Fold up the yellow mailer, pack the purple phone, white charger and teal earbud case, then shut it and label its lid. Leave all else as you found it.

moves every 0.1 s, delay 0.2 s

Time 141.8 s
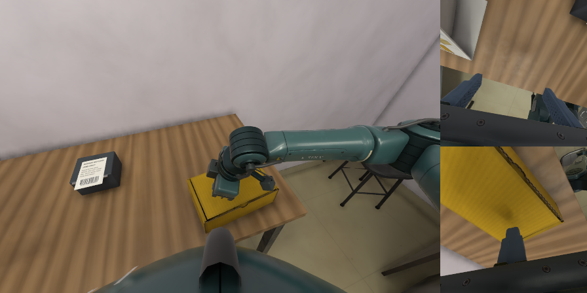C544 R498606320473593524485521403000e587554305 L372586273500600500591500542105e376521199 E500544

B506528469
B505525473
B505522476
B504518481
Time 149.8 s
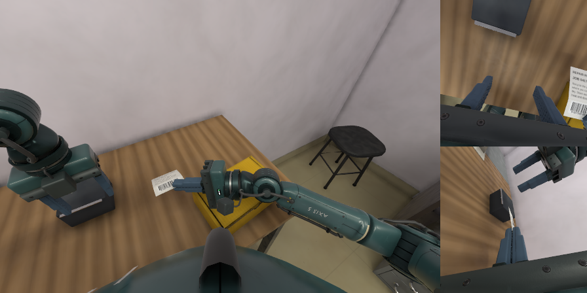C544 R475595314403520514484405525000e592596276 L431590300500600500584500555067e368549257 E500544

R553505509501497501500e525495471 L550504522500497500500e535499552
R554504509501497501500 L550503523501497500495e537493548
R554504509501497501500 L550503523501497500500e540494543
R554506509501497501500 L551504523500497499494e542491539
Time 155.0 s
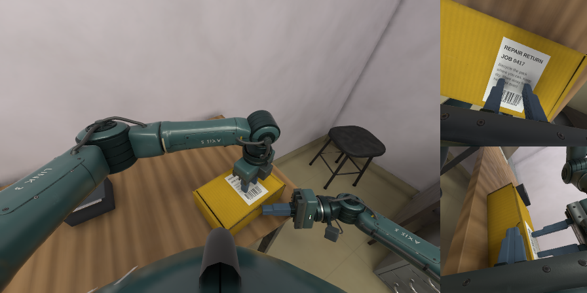C544 R530618308401516505485403520000e617588242 L521614324499600501572500569032e448559311 E500544

R500498504500501500513 L508469488499500499514e506489502
R510494499 L505454493e505482503
R520491495500500500524 L506453491500500500515
R525491493 L508453489e509472503
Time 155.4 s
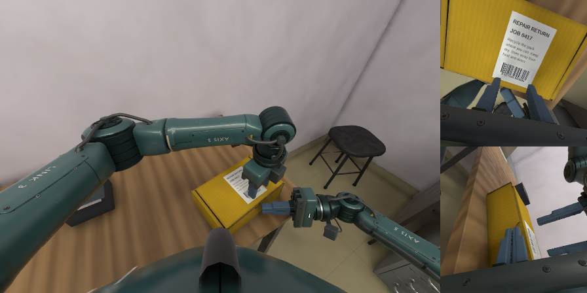C544 R530617309401516506485403520005e617588242 L525605318500600500572500569047e451557310 E500544

R526490493500500501518 L508457489e507465503
R525490493 L504474493
R525490493500500500517
R524490493
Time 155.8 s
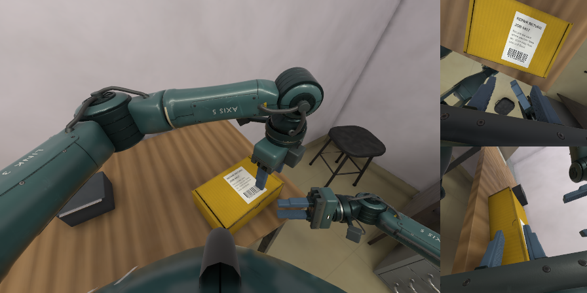C544 R540612306401516506486403519037e622581239 L528586314500600500572500569060e454545312 E500544

R523491493 L500501501
R515494496
hold
hold
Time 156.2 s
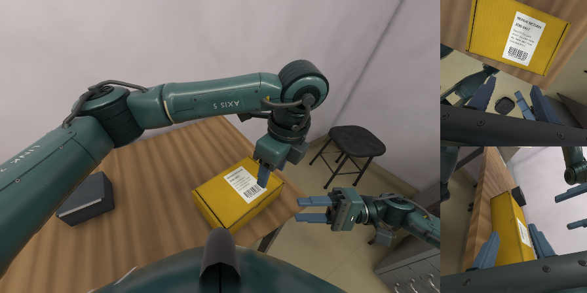C544 R550608303401516506485403519050e627573235 L528585313500600500572500569060e455543312 E500544

hold
hold
hold
hold
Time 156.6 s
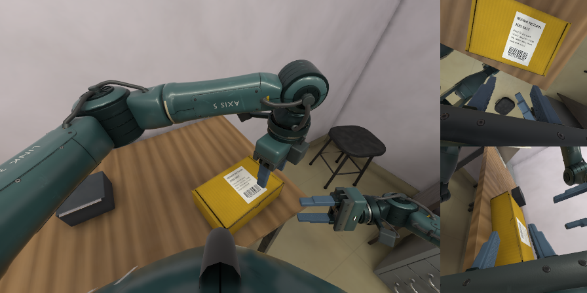C544 R550608303401516505486403519050e627572235 L528585313500600500572500569060e455543312 E500544

hold
hold
hold
hold
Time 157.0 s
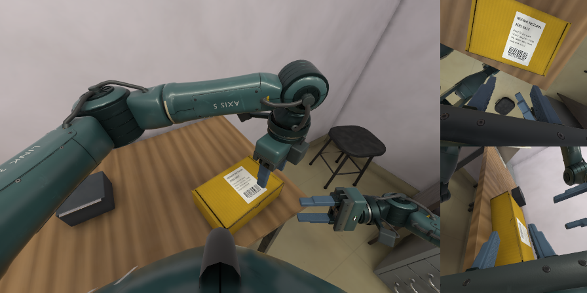C544 R550608303401516505486403519050e627572235 L528585313500600500572500569060e455543312 E500544

done
